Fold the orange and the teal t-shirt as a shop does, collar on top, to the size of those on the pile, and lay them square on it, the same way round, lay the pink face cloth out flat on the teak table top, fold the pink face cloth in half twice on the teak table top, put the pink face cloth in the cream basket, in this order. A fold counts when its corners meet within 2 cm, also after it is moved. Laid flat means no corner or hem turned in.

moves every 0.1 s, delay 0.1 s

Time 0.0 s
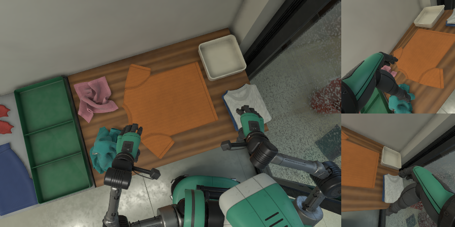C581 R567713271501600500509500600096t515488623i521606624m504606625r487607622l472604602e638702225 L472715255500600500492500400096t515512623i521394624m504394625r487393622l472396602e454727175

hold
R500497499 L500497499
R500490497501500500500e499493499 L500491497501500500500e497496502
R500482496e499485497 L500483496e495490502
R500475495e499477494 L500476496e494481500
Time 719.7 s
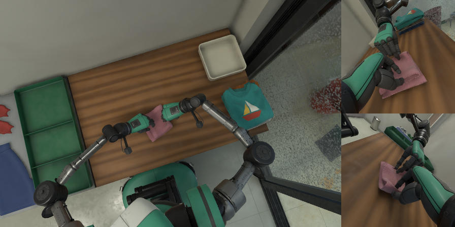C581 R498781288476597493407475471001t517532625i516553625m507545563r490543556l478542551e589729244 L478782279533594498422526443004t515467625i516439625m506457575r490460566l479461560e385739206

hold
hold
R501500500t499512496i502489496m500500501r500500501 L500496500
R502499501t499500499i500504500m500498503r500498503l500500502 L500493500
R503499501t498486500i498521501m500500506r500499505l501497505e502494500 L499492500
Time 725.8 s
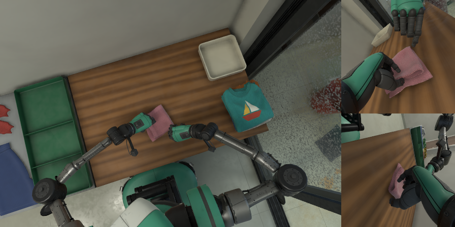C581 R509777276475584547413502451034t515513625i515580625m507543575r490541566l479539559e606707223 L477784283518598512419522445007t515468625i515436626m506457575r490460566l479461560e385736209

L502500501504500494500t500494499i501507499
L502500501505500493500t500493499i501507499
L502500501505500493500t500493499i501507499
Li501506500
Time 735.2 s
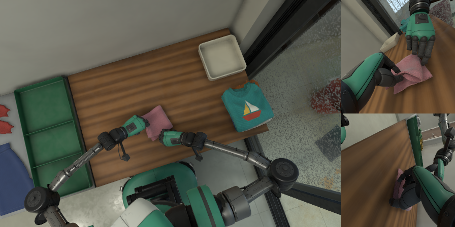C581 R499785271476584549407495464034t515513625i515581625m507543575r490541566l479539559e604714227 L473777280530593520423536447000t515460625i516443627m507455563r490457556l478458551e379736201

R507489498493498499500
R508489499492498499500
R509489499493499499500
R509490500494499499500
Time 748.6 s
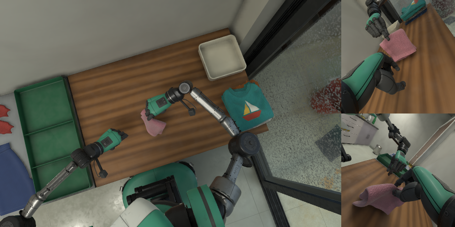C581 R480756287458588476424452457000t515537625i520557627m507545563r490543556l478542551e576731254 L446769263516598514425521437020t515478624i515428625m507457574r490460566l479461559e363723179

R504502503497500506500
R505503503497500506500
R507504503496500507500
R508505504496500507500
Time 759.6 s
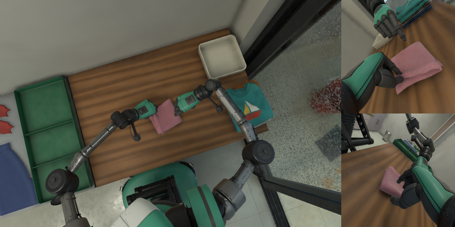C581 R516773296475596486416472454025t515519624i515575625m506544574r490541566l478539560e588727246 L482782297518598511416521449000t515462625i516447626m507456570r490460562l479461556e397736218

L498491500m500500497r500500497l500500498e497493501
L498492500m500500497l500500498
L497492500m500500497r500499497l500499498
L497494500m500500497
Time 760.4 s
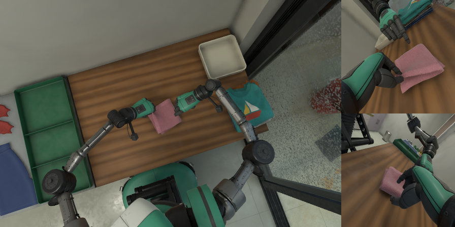C581 R516773296475596486416472454025t515519624i515575625m506544574r490541566l478539560e588727246 L480777298518598511416521449000t515462625i516447626m507456564r490459557l478459552e395733219

Lr500499499
hold
Lr500498499
hold
L499501499
L499502499
L499504498
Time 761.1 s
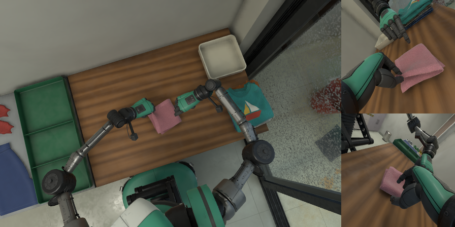C581 R516773296475596486416472454025t515519624i515575625m506544574r490541566l478539560e588727246 L479777298518598511416521449000t515462625i516447626m507455563r490457556l478458551e395733218

L499504498
L499504498
L499503499
hold
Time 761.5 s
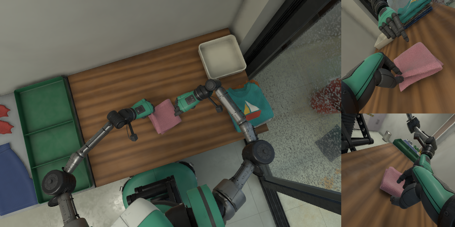C581 R516772296475596486416472454025t515519624i515575625m506544574r490541566l478539560e588727246 L479779297518598511416521449000t515462625i516447626m507455563r490457556l478458551e395733218

hold
hold
L499499499t501485495i502515495m500500501r500501501l500500501
L497499498t501496498i501503498m500501505r500503503l501501503
L496499498t500509499i499489499m500502508r500503508l501502507
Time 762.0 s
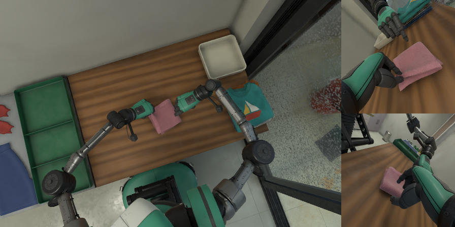C581 R516773296475596486416472454025t515519624i515575625m506544574r490541566l478539560e588727246 L479779297518598511416521449000t515462625i516447626m507455564r490457556l478458551e394734218

L497500498t500513499i499484499m500500506r500501505l500502505
L497499498t500515500i498484499m500500503r500500503
L497499498t500508500i499491500m500500502r500500502l500500502
L497497498t500502500i500498500m499500502
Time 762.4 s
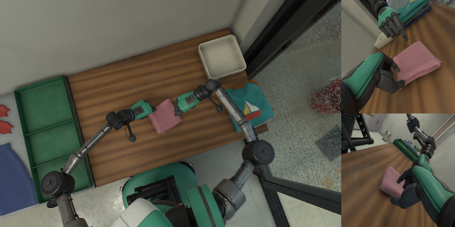C581 R516773296475596486416472454025t515519624i515575625m506544574r490541566l478539560e588727246 L477779296518598511416521449017t515475624i515431625m507456571r490459562l478461557e393734217

L497496498m499500502r500500502
L497494498m500500502r500500502l501500501
L497493498m500500502
L495491496
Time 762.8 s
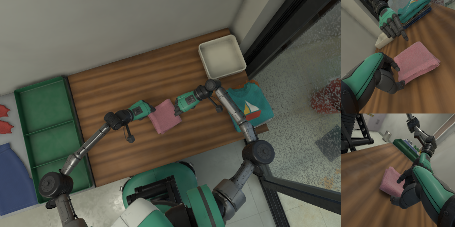C581 R516773296475596486416472454025t515519624i515575625m506544574r490541566l478539560e588727246 L476777295518598511416521449017t515476624i515430625m506457573r490460565l479461559e392733216

L492490494l500500501
L488489490
L484490486
L479491481
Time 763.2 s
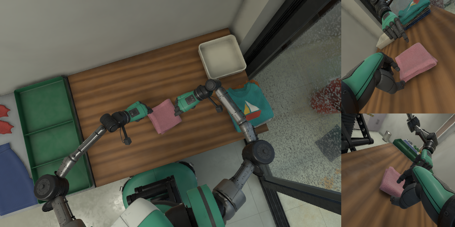C581 R516773296475596486416472454025t515519624i515575625m506544574r490541566l478539560e588727246 L472773293518598511416521449017t515476624i515430625m506457574r490460566l479461560e388732214

L476493477e475494478
L474495475e475494476
L475496476e477495475
L479498480e483497478
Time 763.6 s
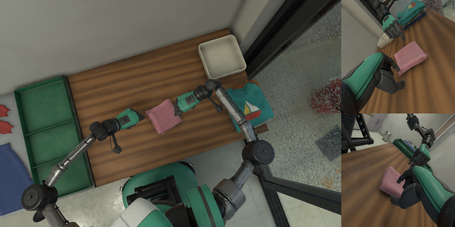C581 R516773296475596486416472455025t515519624i515575625m506544574r490541566l478539560e588727246 L463771284518598511416521449017t515476624i515430625m506457574r490460566l479461560e379730206

L485499485
L492500492
hold
hold
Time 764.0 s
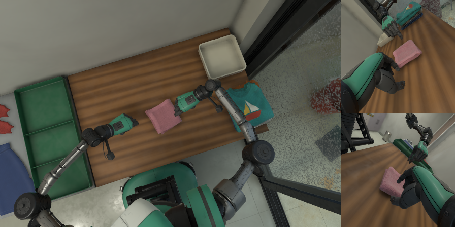C581 R516772296475596486416472454025t515519624i515575625m506544574r490541566l478539560e588727246 L457771278518598511416521449017t515476624i515430625m506457574r490460566l479461560e373729198

L500500500
hold
R499501500
R496505501
R493510501
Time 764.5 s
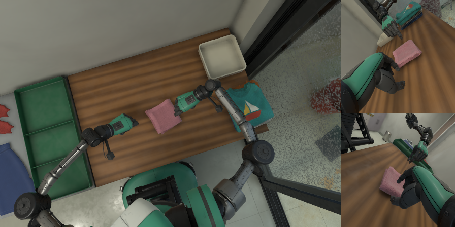C581 R515773296475596486416472454025t515519624i515575625m506544574r490541566l478539560e587727246 L457771278518598511416521449017t515476624i515430625m506457574r490460566l479461560e373729198

R491513501
R491514500
R492514500501500499500
R494513500
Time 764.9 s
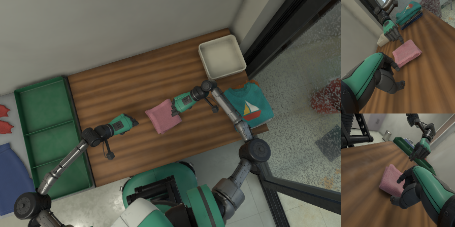C581 R512778297475596486416472454025t515519624i515575625m506544574r490541566l478539560e585729247 L457771279518598511416521449017t515476624i515430625m506457574r490460566l479461560e373729198

R495511500
R497508500
hold
hold
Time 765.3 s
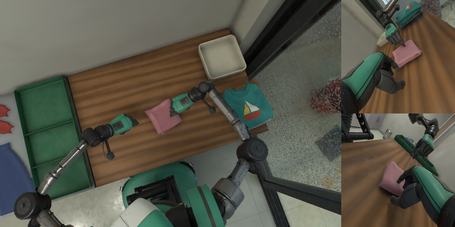C581 R510782297476596487415473454025t515519624i515575625m506544574r490541566l478539560e583731248 L457771279518598511416521449017t515476624i515430625m506457574r490460566l479461560e373729198

hold
R500502499
R500504499
R499506499
R499505500
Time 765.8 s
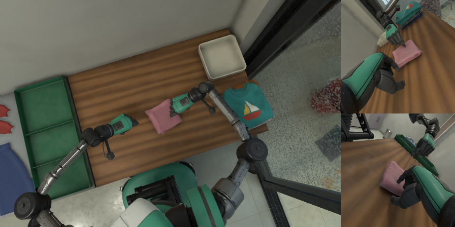C581 R510783297476596487415473454025t515519624i515575625m506544574r490541566l478539560e583732248 L457771279518598511416521449017t515476624i515430625m506457574r490460566l479461560e373729198

hold
R500501500
Ri500499500
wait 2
R499500499499500502500t500504500i500495500
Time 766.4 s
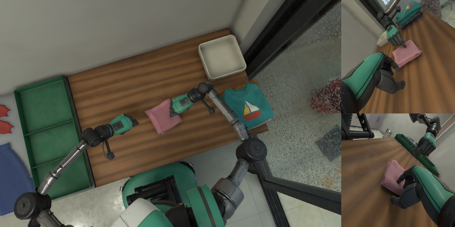C581 R510785297476596487415473454025t515519624i515575625m506544574r490541566l478539560e583732248 L457771278518598511416521449017t515476624i515430625m506457574r490460566l479461560e373729198

R498500499498500503500
R497500498498500504500t500504500i500495500
R497500498498500504500t500503500i500495500
R498500499497500505500t500503500i500495500
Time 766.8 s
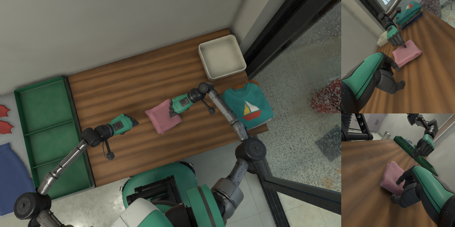C581 R509785296472595485417468455019t515523624i516570625m506544574r490541566l478539560e583733248 L457771279518598511416521449017t515476624i515430625m506457574r490460566l479461560e374729198

R498501499497500506500t500503500i500495500
R498501499496500507500t500503500i500495500
R498501498496500508500t500503500i500495500
R498501498495500510500t500503500i500495500
